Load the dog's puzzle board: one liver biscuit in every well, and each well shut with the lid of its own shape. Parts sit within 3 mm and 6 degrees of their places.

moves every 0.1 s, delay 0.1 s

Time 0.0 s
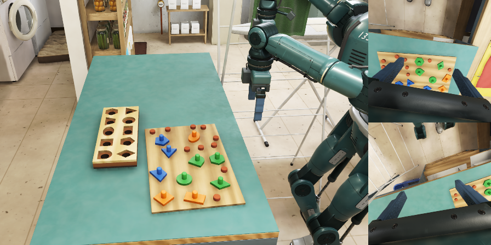C532 R573625565501600500498500400110e605567633 L550634477500600499497499400110e604593426

hold
B502500505
B507501517
B513501534
B519502548
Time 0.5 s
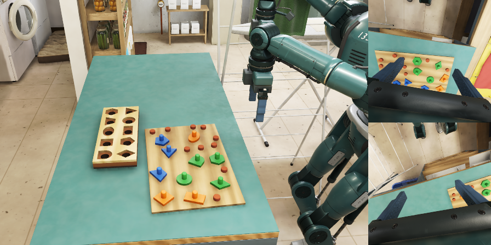C532 R570625562500600500502500400110e602567632 L551633473500600499501499400110e606593425

B523503559
B525503564
B526503567
B525503564
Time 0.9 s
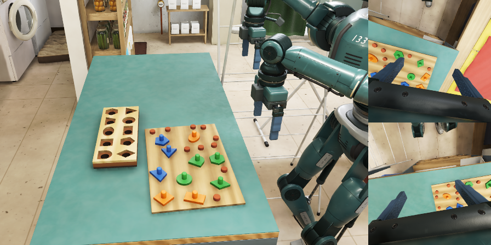C532 R557625541500600500520500402110e578567617 L554634450500600499519499402110e616593414

B521503554
B516502542
B510501527
B504501511
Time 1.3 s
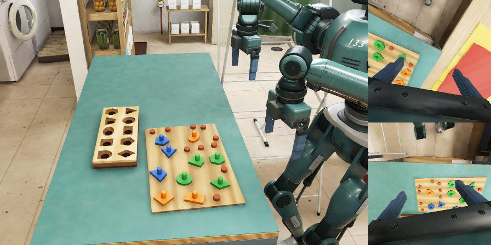C532 R549625522501600500535500406110e556567598 L561634432500600500534500406110e629593405

B501500502
B500500501
B501500503
B502500506
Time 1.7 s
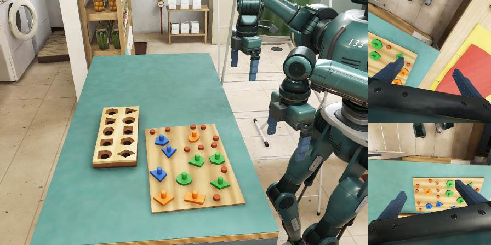C532 R549625521500600500536500407110e553567596 L562634431501600500535499407110e631593404

B503500508
B504500509
B505500510
B505501512
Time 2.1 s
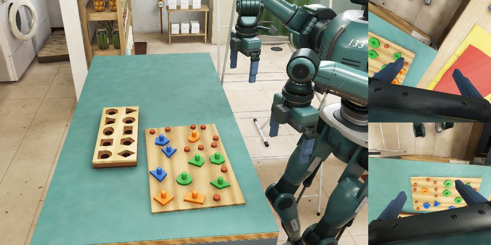C532 R548625518500600500539500408110e551567593 L563634428501600500538499407110e632593403

B505501513
B505500514
B506500514
B506501515
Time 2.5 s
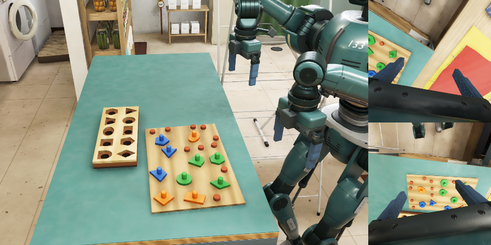C532 R546625512500600500542500409110e546567588 L565634423501600500542499409110e635593401

B506501516
B506500517
B507500517
B507501517
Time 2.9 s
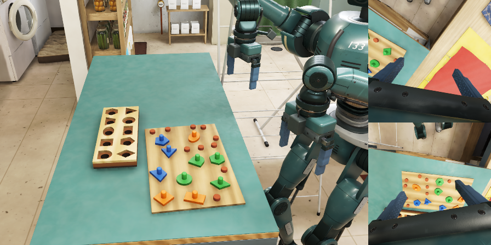C532 R545625506500600500547500412110e541567582 L568634418501600500546499411110e639593400

B507501517
B507501517
B506500517
B506500516
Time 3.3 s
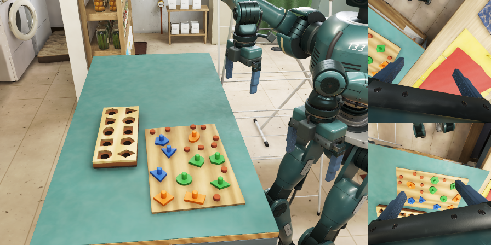C532 R544625499500600500552500414110e536567574 L572634412501600500551499414110e644593398

B506501516
B506501515
B505500514
B505500512
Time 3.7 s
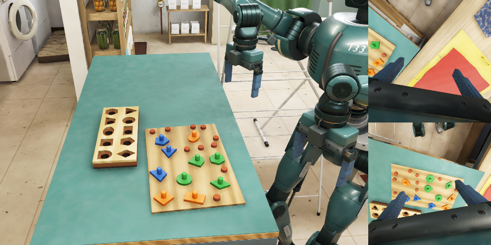C532 R543625492500600500556500417110e532567567 L575634407501600500555500416110e648593396

B505500511
B504501510
B503501509
B503500507
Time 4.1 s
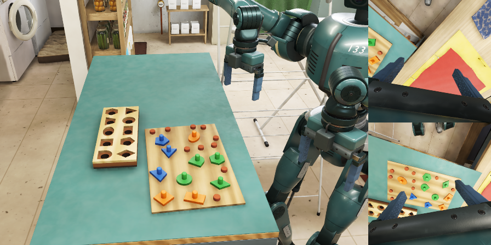C532 R543625488500600500558500419110e529567562 L577634404501600500558499418110e651593395

B502500506
B501500504
hold
hold
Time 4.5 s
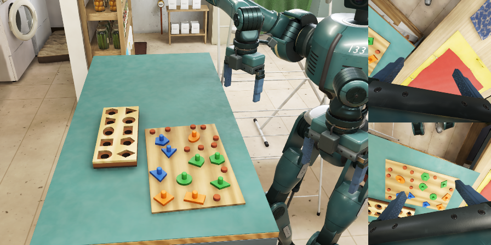C532 R543625486500600500560500420110e527567560 L579634402501600500559499419110e653593395

B501500501
B501500502
B501500503
B501500503
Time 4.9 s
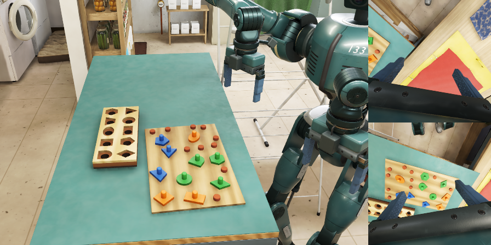C532 R543625485500600500560500420110e527567559 L579634402501600500559499419110e653593395

B502500504
B502500505
B502500506
B502500506
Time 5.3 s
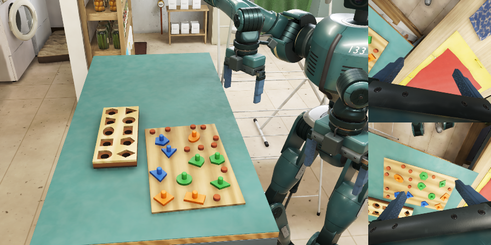C532 R543625484500600500561500421110e526567557 L580634401501600500560499420110e654593395

B503501507
B503501507
B503500507
B503500508
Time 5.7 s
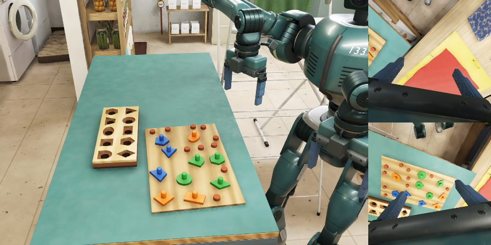C532 R543625481500600500563500422110e525567554 L582634399501600500562499421110e656593394

B503500509
B503500509
B504500508
B504500508
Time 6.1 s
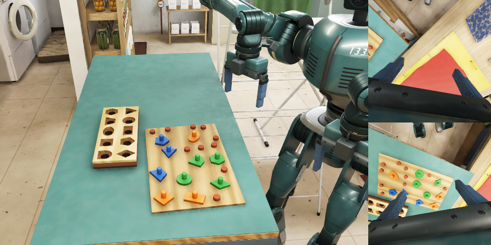C532 R543625477500600500565500424110e523567550 L584634396501600500564499423110e658593394

B503500508
B503501508
B503501508
B503500508
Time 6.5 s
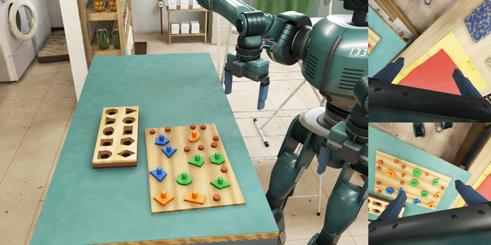C532 R543625474500600500567500425110e521567546 L586634394501600500566499425110e660593393

B502500507
B502500506
B502500505
B502500505
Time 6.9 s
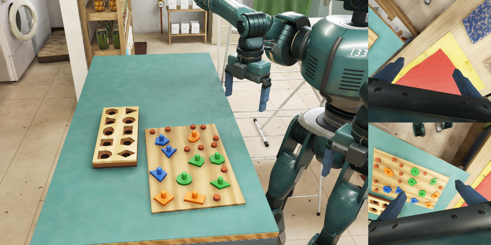C532 R543625471500600500568500427110e520567543 L588634392501600500567499426110e662593393

B502500504
B501500503
hold
B501500501
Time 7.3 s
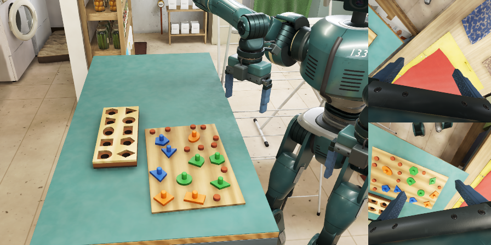C532 R543625470500600500569500428110e519567541 L589634391501600500568499427110e663593393

hold
hold
hold
R500501500500501500460
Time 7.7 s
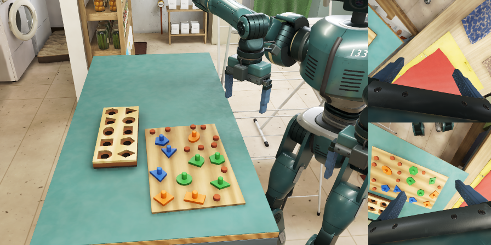C532 R543625470500600500569500428110e519567541 L589634391501600500568499427110e663593393

R498508496501507499460
R495516491503514497460
R491523484504522495460
R488528478503529493460
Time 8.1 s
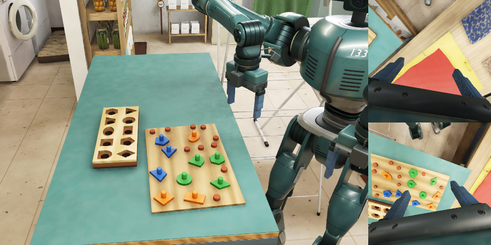C532 R542629467504600503557500418086e518569538 L589634391501600500568499427110e663593393

R486534474503534492460e498517479
R484538471503538490460e498520479
R483541471501539490467
R483542472499539490500
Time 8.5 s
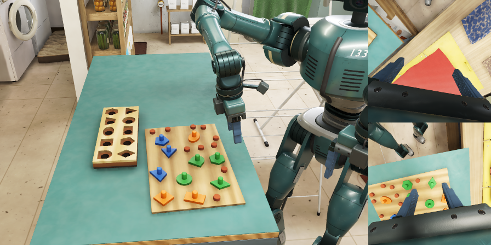C532 R535645455519598502506500400050e517576529 L589634391501600500568499427110e663593393

R484542475497539490500
R485543477496539491500
R487543481495537492500e494521502
R490539486495533493500
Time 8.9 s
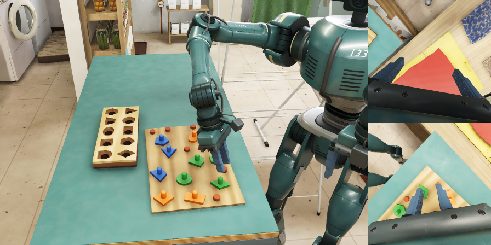C532 R528664444529594483449500414030e514589525 L589634391501600500568499427110e663593393

R494532492495525495500
R497525496496517497500
R498517498497510499500
R499511499
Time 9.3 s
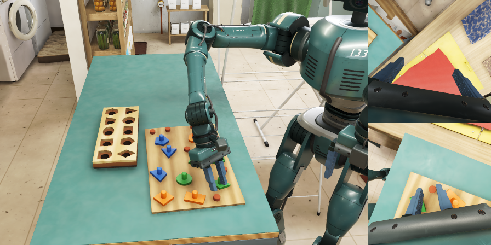C532 R525677441527591468423501436030e513596527 L589634391501600500568499427110e663593393

R500505500500500500500
hold
hold
R501505498
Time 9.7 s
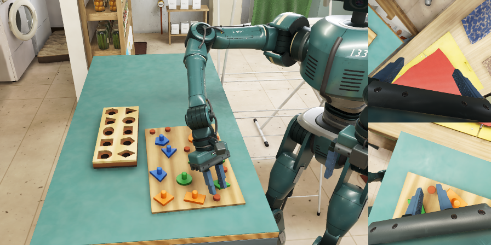C532 R525679441527591467422500437030e512597527 L589634391501600500568499427110e663593393

R501511497
R500512498
R499510500
R500507501
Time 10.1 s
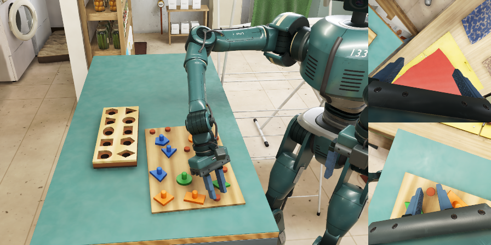C532 R525683440527591467422500437030e513600525 L589634391501600500568499427110e663593393

R500504500
hold
hold
R500500500500501500497
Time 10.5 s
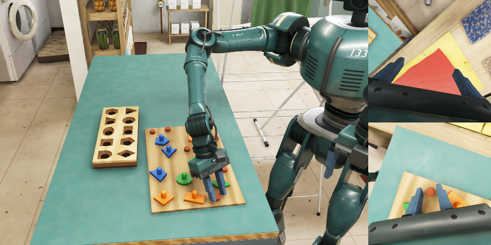C532 R525685440527591467422500437030e513601525 L589634391501600500568499427110e663593393

R500500500500501500496
R500500500500500500500
R500500500500500500497
hold
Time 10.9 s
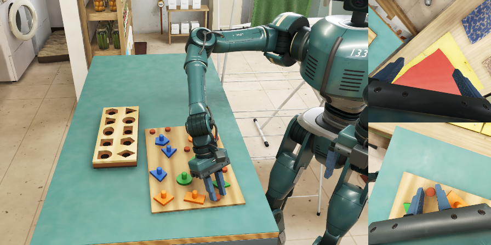C532 R525685440527591467422500437023e513601525 L589634391501600500568499427110e663593393

R500500500500500500497
hold
R500500500500500500497
hold
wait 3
